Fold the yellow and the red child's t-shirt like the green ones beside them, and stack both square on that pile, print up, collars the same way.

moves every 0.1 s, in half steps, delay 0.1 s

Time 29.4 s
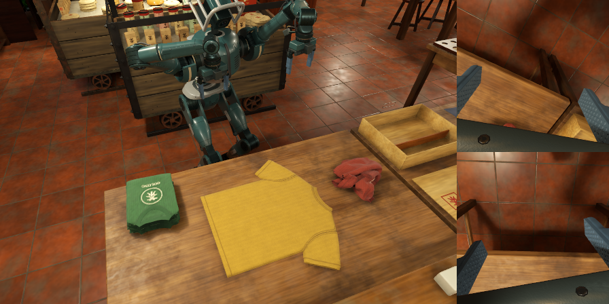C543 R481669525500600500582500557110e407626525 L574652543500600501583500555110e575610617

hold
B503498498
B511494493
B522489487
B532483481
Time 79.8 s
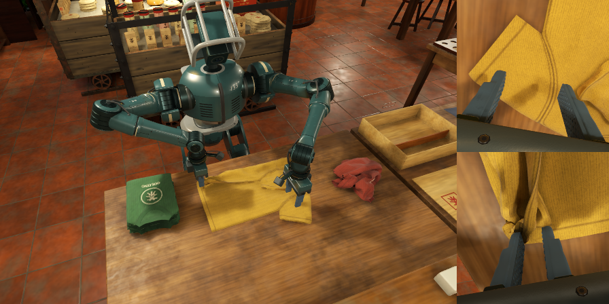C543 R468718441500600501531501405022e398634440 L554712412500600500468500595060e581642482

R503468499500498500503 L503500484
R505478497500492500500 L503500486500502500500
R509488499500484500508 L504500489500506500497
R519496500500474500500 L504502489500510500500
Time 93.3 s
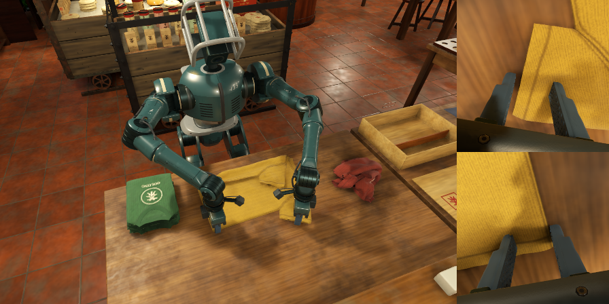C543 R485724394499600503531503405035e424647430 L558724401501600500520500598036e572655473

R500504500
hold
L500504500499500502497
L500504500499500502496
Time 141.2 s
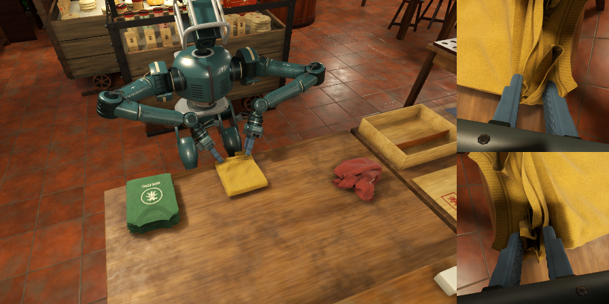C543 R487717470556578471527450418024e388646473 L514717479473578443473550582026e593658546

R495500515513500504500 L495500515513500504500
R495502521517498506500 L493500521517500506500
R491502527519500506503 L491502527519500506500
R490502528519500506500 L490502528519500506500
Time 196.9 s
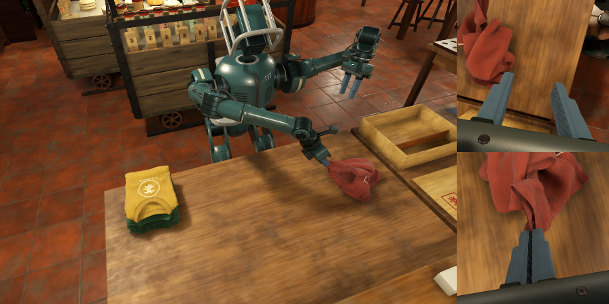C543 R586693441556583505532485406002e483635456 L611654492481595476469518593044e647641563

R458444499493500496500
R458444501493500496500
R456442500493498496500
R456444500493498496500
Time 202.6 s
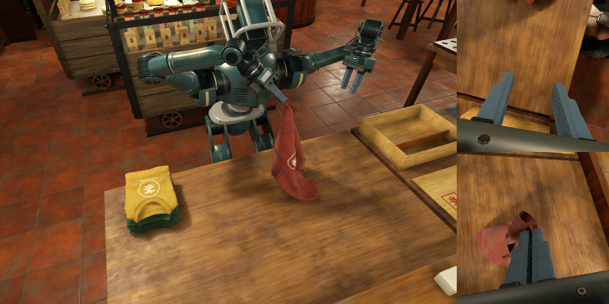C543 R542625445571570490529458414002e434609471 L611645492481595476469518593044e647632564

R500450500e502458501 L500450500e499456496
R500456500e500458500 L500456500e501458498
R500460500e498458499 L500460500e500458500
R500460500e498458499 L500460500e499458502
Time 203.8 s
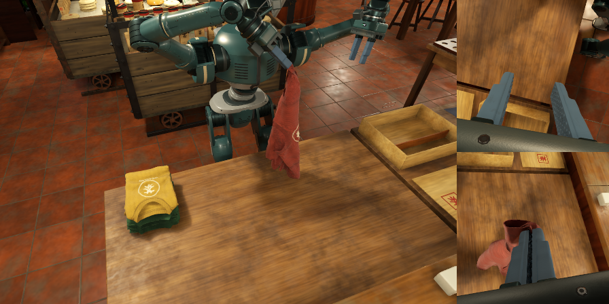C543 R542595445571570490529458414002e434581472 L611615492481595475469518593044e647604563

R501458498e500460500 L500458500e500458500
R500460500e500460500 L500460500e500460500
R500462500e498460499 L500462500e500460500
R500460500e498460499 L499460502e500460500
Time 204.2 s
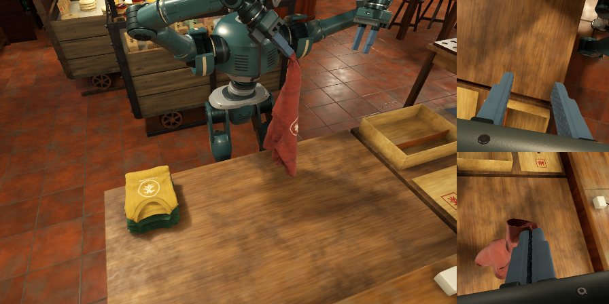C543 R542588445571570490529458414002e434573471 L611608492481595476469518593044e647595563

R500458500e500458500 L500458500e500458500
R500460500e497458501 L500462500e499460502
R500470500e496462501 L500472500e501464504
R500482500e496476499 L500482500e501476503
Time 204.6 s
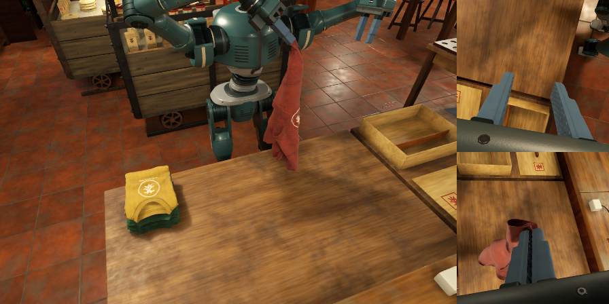C543 R542580445571570490529458414002e434564472 L611600492481595476469518593044e647587564

R500494500
hold
hold
hold
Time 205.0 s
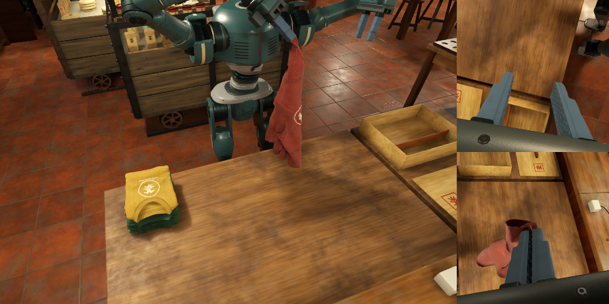C543 R542579445571570490529458414002e434563471 L611599492481595476469518593044e647586564

hold
hold
hold
hold
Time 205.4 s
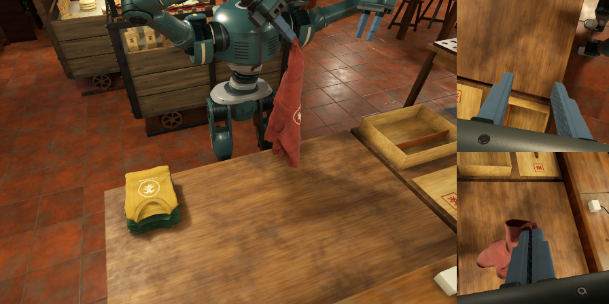C543 R542579445571570490529458414002e434563471 L611599492481595476469518593044e647586564

R500498500496496501500
R497498501491492503500
R497498501487488508500
R497496503484486511500
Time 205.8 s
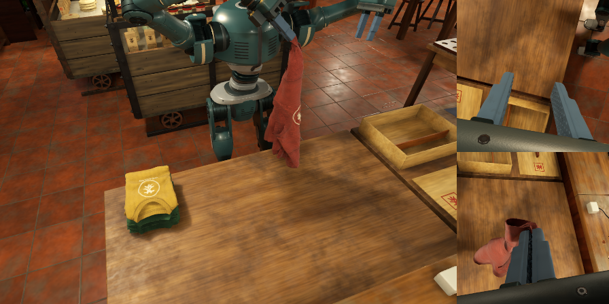C543 R541579445570571490535454418002e434563471 L610599492481595476469518593044e647586564

R497496503482482511500
R495494503479480512500
R496496501479480512500
R495496503479480512500
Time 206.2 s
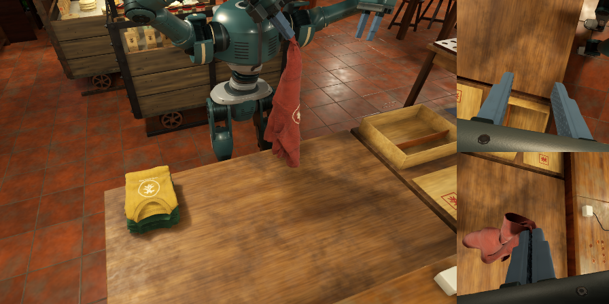C543 R540578446564576488552446434002e437561471 L610599492481595476469518593044e647586564

R495496503477480511500
R495496503477482511500
R495496503479482512500
R497494503478480514500
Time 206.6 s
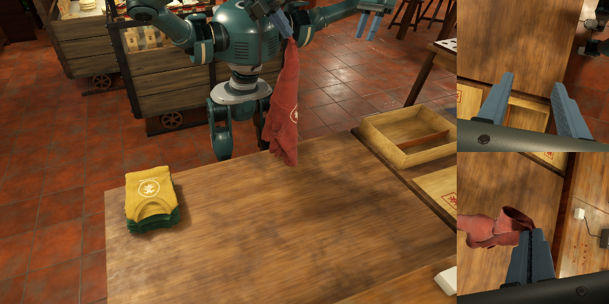C543 R539577446560579484564442449002e438560471 L610599492481595476469518593044e647586564

R497494503479480512500
R495496503479480512500e506488508
R495496503479482512500
R495496503479482512500
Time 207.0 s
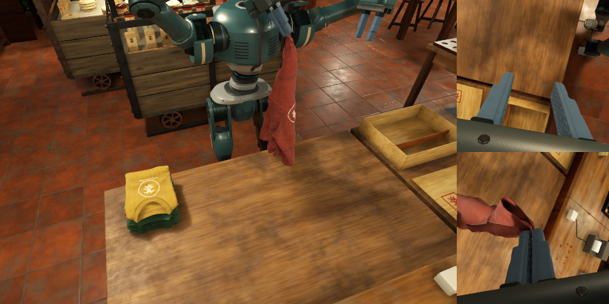C543 R539576447555581480575442469002e440558472 L610599492481595476469518593044e647586564

R495496503479480512500
R495496503479480512500
R497496503478480514500
R497496503478480514500
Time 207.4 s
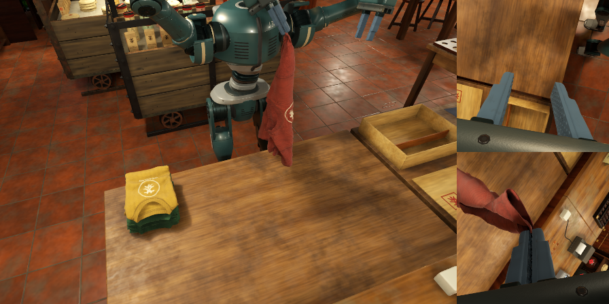C543 R538575447550583474585447493002e441557473 L610599492481595476469518593044e647586564

R497496503479482512500
R495496503479482512500
R495496503479480512500
R495496503479480512500
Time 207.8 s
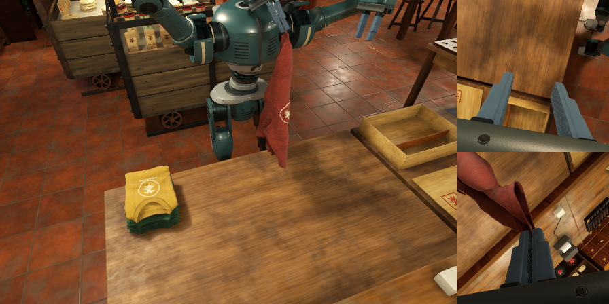C543 R537575448547583468588454511002e441556474 L610599492481595476469518593044e647586564

R495496503482482511500
R496496501482484511500
R497498501485486508500
R497498501490490505500
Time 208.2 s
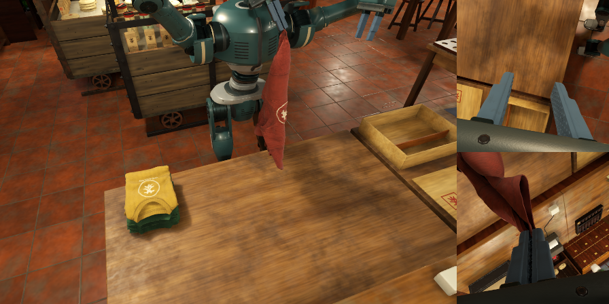C543 R536574448545581463589464529002e441556474 L611599492481595476469518593044e647586564

hold
R500500500499498502500
hold
hold
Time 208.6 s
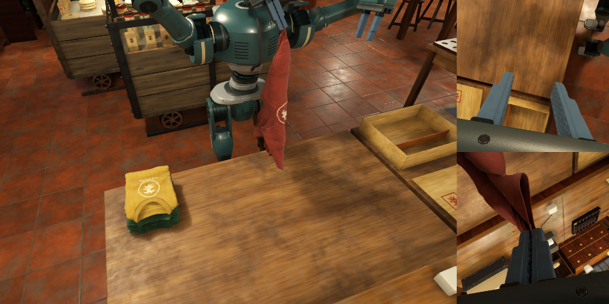C543 R536574448544581463589465530002e441556474 L610599492481595476469518593044e647586564

hold
hold
hold
hold
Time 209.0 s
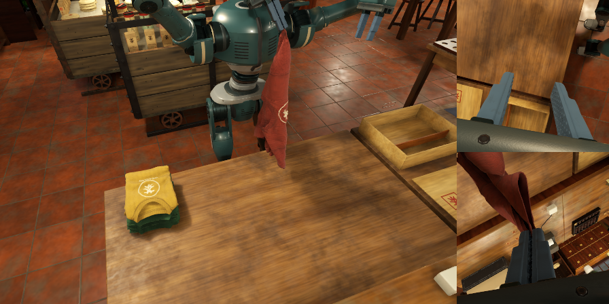C543 R536574448544582463589465530002e441556474 L610599492481595476469518593044e647586564

L499504496504496506503
L499510489507492511506
L499516483511488516500
L497518478515484520503
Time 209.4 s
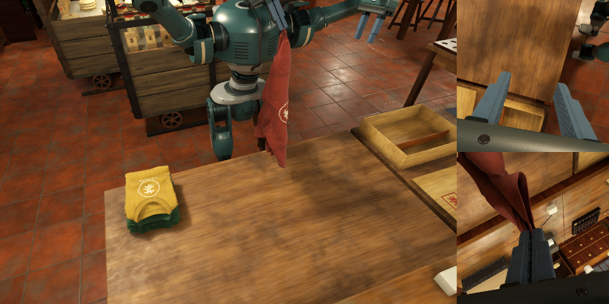C543 R536574448544582463589465530002e441556474 L610601489474594480461508592053e647586562

L496520475518480523500
L496522475517478525504
L496524473517478525500
L498524474517480525503
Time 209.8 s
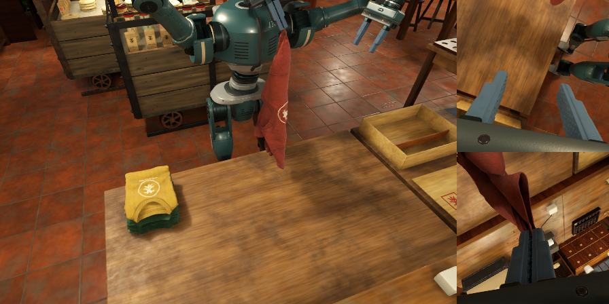C543 R536574448544582463589465530002e441556474 L609606484460591487447488584060e647587558

L496524473517480525500
L496524473519478525503
L496524473519478525500
L498522474517480525504
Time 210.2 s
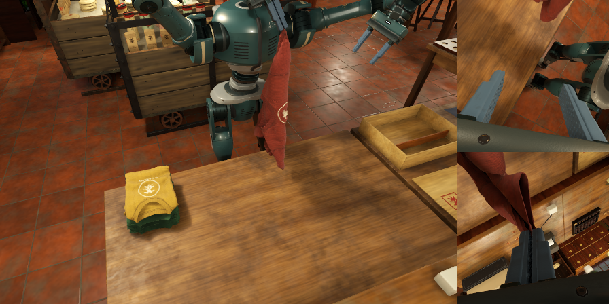C543 R536574448544582463589465530002e441556474 L609611479446584492439469573063e647589554

L496522473517480525500
L496522475517478525503
L496524473516478527500e501510490
L498524474516478527503e501508485
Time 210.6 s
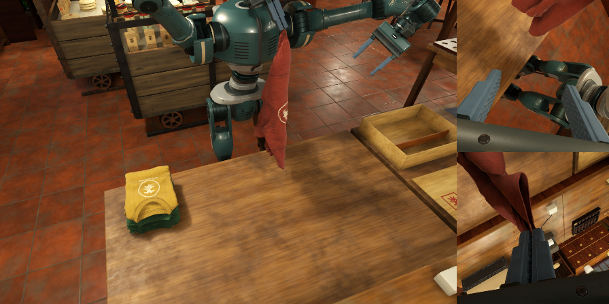C543 R536574448544582463589465530002e441556474 L608617472431572492437446556073e648591551

L498524474519478525500
L496524473519480525503
L496522473517480525500
L496522473517478525504
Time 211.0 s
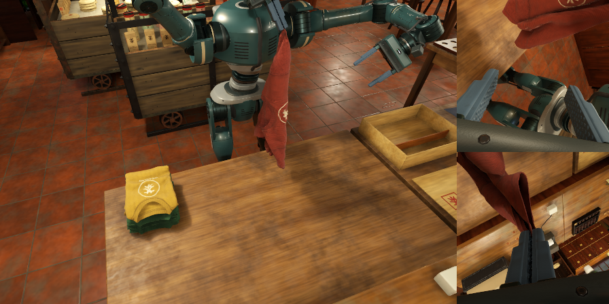C543 R536574448544582463589465530002e441556474 L607621466420559489442427537079e648594548

L496522475517478525500
L496524475517478525503
L498524474517478525500
L499524472519478525503
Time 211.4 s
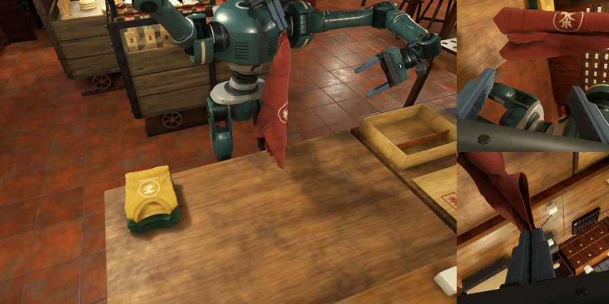C543 R536574448544582463589465530002e441556474 L606627461412545482453414517086e648598546

L496524473519480525500
L496522475517480525503
L498522476515480524500
L497520478514482522500
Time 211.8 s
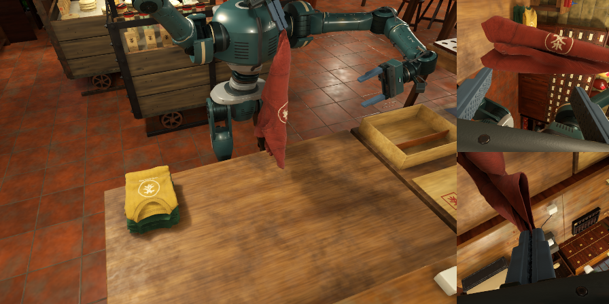C543 R536574448544582463589465530002e441556474 L606631456409532475466406501089e648603544

L498516482513486517500
L498512487511488512500
hold
hold
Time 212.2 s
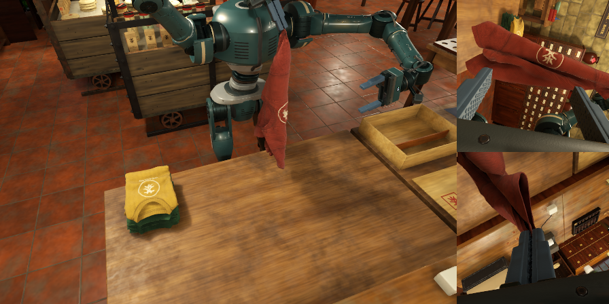C543 R536574448544582463589465530002e441556474 L605634453408526469475403492089e649605543

L500500500
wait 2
R500508500e498504506 L500508500499500502500e499504497
R499524502e498520506 L500524500e499518497
R500538500e497538501 L500540500500500500500e500536500
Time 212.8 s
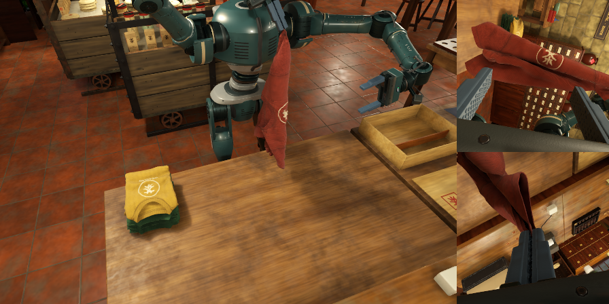C543 R536576448544582463589466530002e441558475 L605636453408525469476403492089e648606543

R501548498e498546499 L500550500e500546500
R500552500e496546499 L500552500e500548500
R499546502e498544499 L500546500e500544500
R500542500e500542500 L500542500e500542500
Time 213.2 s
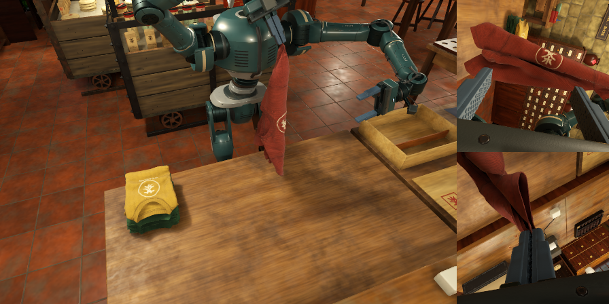C543 R536587448544581463589465530002e440567474 L605647453408526469476403492089e648616543

R500540500e500542500 L500540500e500542500
R500532500e502540501 L500534500e500538500
R500516500e503524503 L500516500e499524502
Re501508503
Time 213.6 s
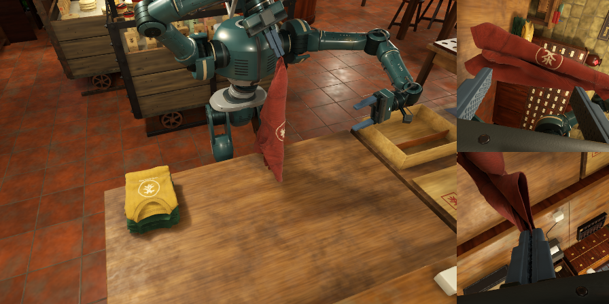C543 R536594448544582463589465530002e441575475 L605654453408526469476403492089e648624543

hold
L500500500
hold
R500500500
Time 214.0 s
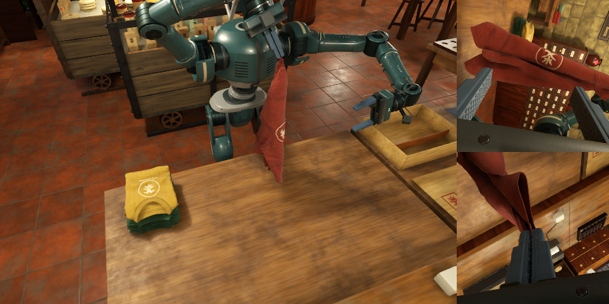C543 R536594448544582463589465530002e441575475 L605654453408526469476403492089e648624543

R500502500 L500502500
R500504500 L500504500
R498510499503500499500 L500508500
R498514499504498499500 L500512500
R496518499506498500500 L500512500
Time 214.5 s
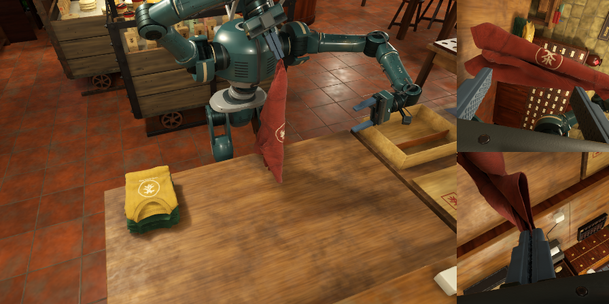C543 R535595448545582464589465530002e440576474 L605655453408526469476403492089e648625543

R494520498506498500500 L500512500
R492524497504498499500 L500514500
R492524497504498499500 L501514498
R491524497506500500500 L501514498499502497500
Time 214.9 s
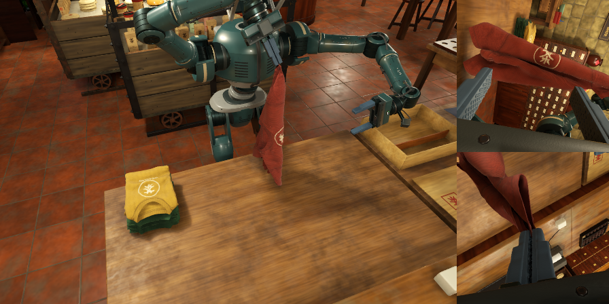C543 R534600448545583468588463530002e438579472 L605658453408526469476403492089e648626543

R491526497509502499500 L500514500496504492495
R487528496511504497500 L497512501492504487500
R481530494511506497500 L496512501491506482493
R477532492512508496500 L494512500490508480500
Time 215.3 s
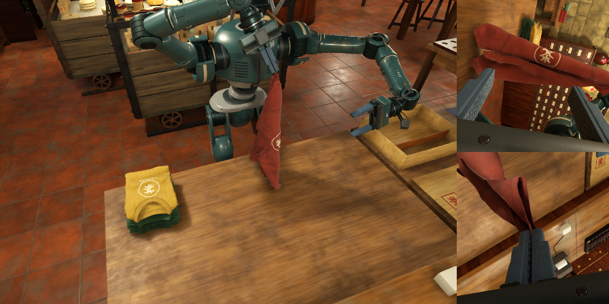C543 R532606447546585473588460525002e435583471 L605660453410531471469405497080e648625542

R473534491512508496500 L492514499490510480496
R470534490512508496500 L492514499488510479500
R468536489514508496500 L490514499490508480495
R464536488514508496500e465526505 L489512501490508480500
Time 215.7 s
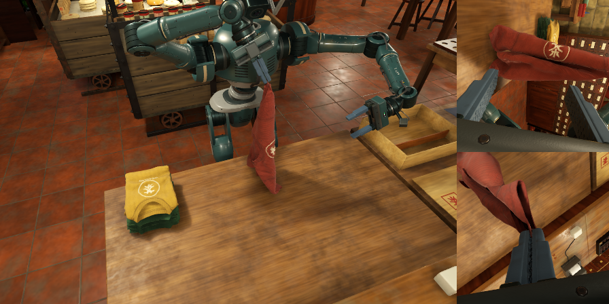C543 R525614445547585479588455514002e428589470 L603664453414543474453412508071e648624540

R462538487512508496500 L489512501489508482497
R460538487512508496500 L487512500489508482500
R460538487512508496500 L487512500490508480495
R461538485512508496500 L487512500488510479500
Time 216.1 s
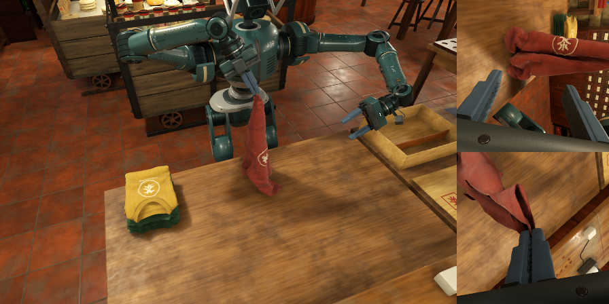C543 R516622442549585484587451505002e420596471 L600666453419554475442421518063e647622540

R460538487511508497500 L487512500488510479497
R462538487513508498500 L487512500490508480500e497484497
R464538488514508496500 L487510500491508482500e497484497
R464536488512508496500 L487510500491508484500e497490495
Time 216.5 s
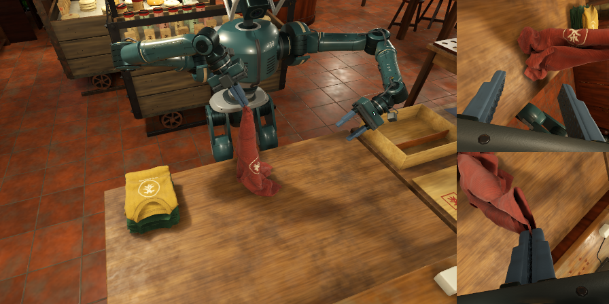C543 R508631439551586489586449495002e413603473 L598669453426563476432432528060e647619539

R466536489510508495500 L487512502494508487496e496490492
R468536489509510497500 L489510503496508488500e496492492
R466536489511510497500 L489510501496510488500
R466536489512508496500 L489510501496510488500
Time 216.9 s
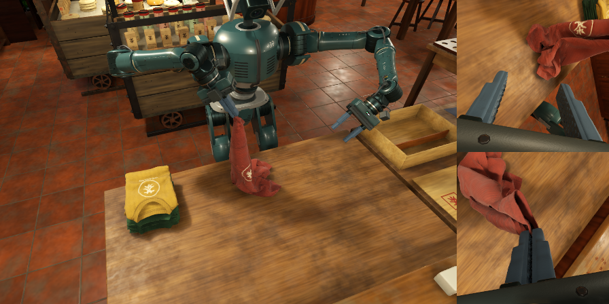C543 R502638437552585492584447486002e408610476 L595671453431568477429439535056e646617538

R464536488510508495500 L487510502495508490496
R464538488509510497500 L487510502493508489500
R466536489511510497500 L487510502496510488500
R464538488511508497500 L487510502496510488500
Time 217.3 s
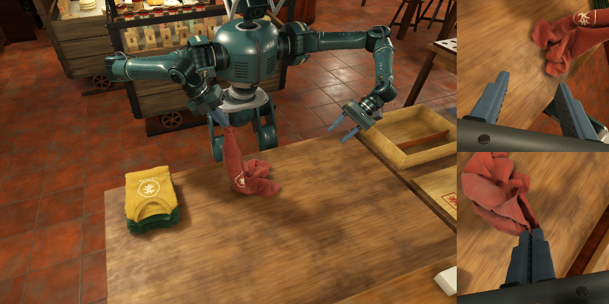C543 R494646434554584495581446476002e403616479 L593673454435573479427447542052e645616536

R464538488509508497500 L485508501496508488496
R464538488510510495500 L484508503496508488500
R464536488512510496500 L486508504495510490500
R466536489511508497500 L487510502495510490500
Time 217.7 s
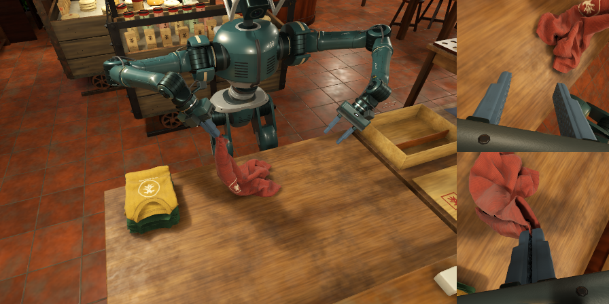C543 R486654432557582498577446467002e400621483 L589675454440578481425455549048e644614534

R468534489509508497500 L487508502495508490497
R472528490508508496500 L489506503497506491500
R479522493507506498500 L491504503498504493500
R489512494 L494502500497504497500
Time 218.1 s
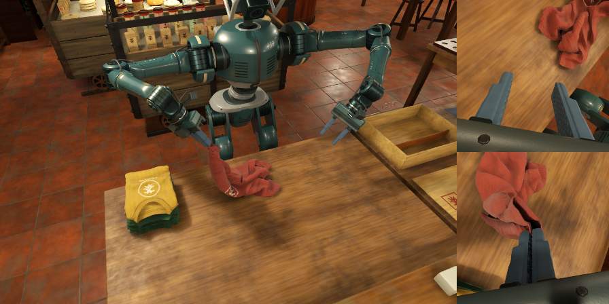C543 R480660430559581501574447459002e398624486 L587676455445581482426462555045e643613532

L498502499498502499500
R500500500
hold
hold
R500500500
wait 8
L492506497503498497500
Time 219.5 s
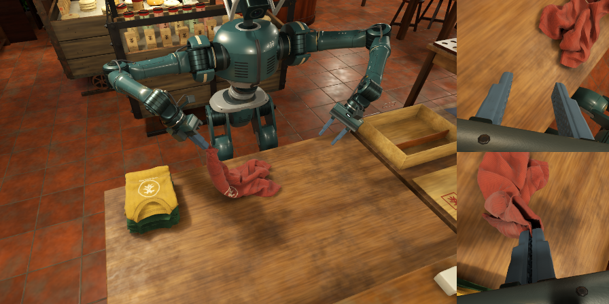C543 R479661429558581501574447458002e398624486 L586677455445582482426463556045e643613532

L484512492504494493500
L475518487505490491500
L468524487508488490500
L465528484510486489500e467474453
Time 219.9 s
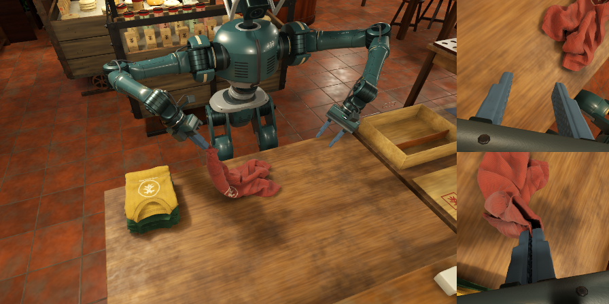C543 R479662429558581501574447458002e398624486 L582680453450585482421465551045e640610526

L463530483511484487500
L460530482509484486500
L461530483509484486500e458490448
L462530481511484487500e460500451
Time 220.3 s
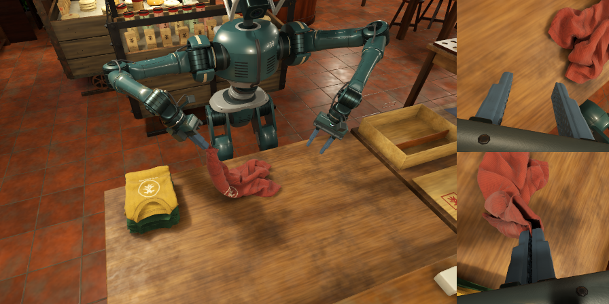C543 R479662429558581501574447458002e398623486 L574686449461591483413470539045e631606515

L461532483510486489500
L460530482508486488500
R500498500501500498500 L460530482511484487500
L461530483511484487500
